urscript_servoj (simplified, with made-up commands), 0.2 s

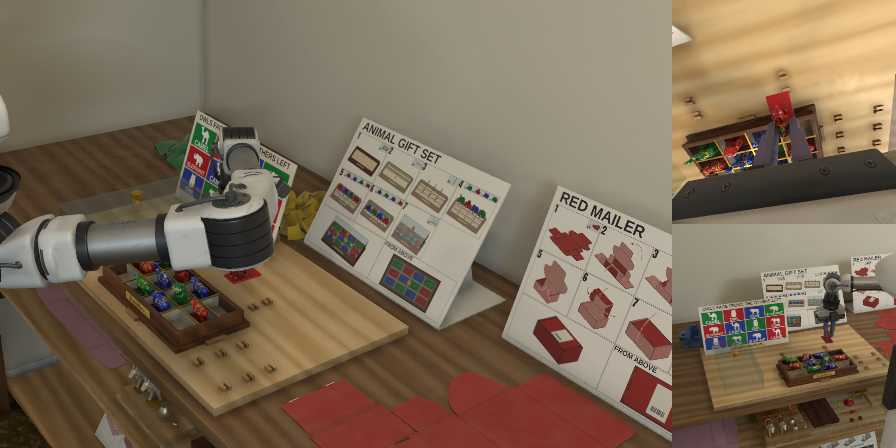R joints 47 100 -91 110 -81 86 64, 707 66 123, 0 0 -100, -2 -100 0, 16. Torso joints 606. Base. Camera -77 -1132 913, 58 68 -44, 78 -62 5
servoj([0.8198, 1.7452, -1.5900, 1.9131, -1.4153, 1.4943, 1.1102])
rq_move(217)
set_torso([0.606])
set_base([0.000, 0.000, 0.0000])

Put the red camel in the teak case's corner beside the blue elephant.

servoj([0.8854, 1.7323, -1.5617, 2.0242, -1.4155, 1.5055, 0.7750])
rq_move(255)
set_base([0.000, 0.000, -0.0001])
